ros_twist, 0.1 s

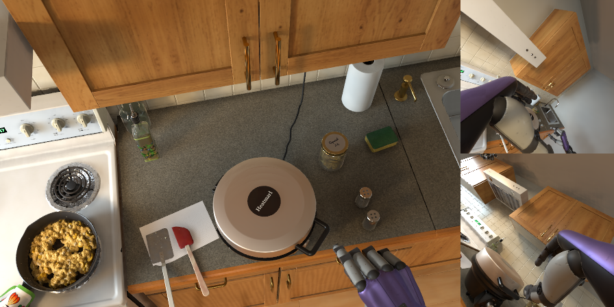R 676 -842 242, 80 24 -55, 46 33 82, 40, tips 27 35 218, 27 128 219, 11 76 129, -17 70 116, -38 69 104. L 581 15 671, -24 -96 -17, -97 23 4, 168, tips 26 18 216, 37 -182 218, 7 -183 219, -22 -184 213, -49 -181 180. Camera 359 -567 1533, 48 -2 -88, -16 -98 -7

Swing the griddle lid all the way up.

right_twist: {linear: {x: 0.052, y: -0.005, z: -0.157}, angular: {x: -0.14, y: -0.32, z: 0.05}}
right_gripper: {position: 0.040}
right_thumb: {thumb_x: 0.000, thumb_y: 0.000, thumb_z: 0.000}
right_index: {index_x: 0.000, index_y: 0.000, index_z: 0.000}
right_middle: {middle_x: 0.000, middle_y: 0.000, middle_z: 0.000}
right_ring: {ring_x: 0.000, ring_y: 0.000, ring_z: 0.000}
right_little: {little_x: 0.000, little_y: 0.000, little_z: 0.000}
left_twist: {linear: {x: 0.000, y: 0.000, z: 0.000}, angular: {x: 0.00, y: 0.00, z: 0.00}}
left_gripper: {position: 0.168}
left_thumb: {thumb_x: 0.000, thumb_y: 0.000, thumb_z: 0.000}
left_index: {index_x: 0.000, index_y: 0.000, index_z: 0.000}
left_middle: {middle_x: 0.000, middle_y: 0.000, middle_z: 0.000}
left_ring: {ring_x: 0.000, ring_y: 0.000, ring_z: 0.000}
left_little: {little_x: 0.000, little_y: 0.000, little_z: 0.000}
